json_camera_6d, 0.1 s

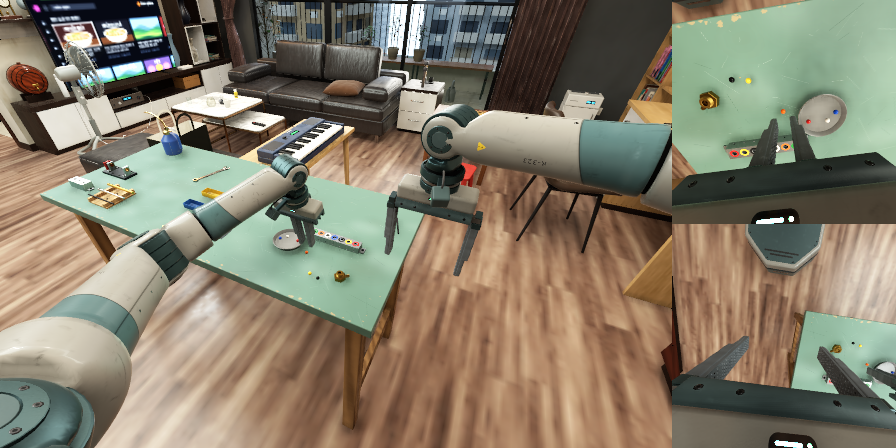R 174 67 621, 0 79 61, -90 -27 35, 128. L -87 48 917, 9 66 75, -90 -27 35, 23. Camera 1448, 0 -79 -61
{"right": {"position": [0.174, 0.067, 0.621], "rotation": [-0.439, 0.547, -0.713, -0.899, -0.266, 0.349], "gripper": 0.128}, "left": {"position": [-0.087, 0.048, 0.917], "rotation": [-0.428, 0.702, -0.569, -0.899, -0.268, 0.345], "gripper": 0.023}}

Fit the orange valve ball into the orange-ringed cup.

{"right": {"position": [0.174, 0.067, 0.621], "rotation": [-0.439, 0.548, -0.712, -0.899, -0.267, 0.348], "gripper": 0.128}, "left": {"position": [-0.088, 0.053, 0.921], "rotation": [-0.427, 0.703, -0.569, -0.900, -0.268, 0.345], "gripper": 0.023}}
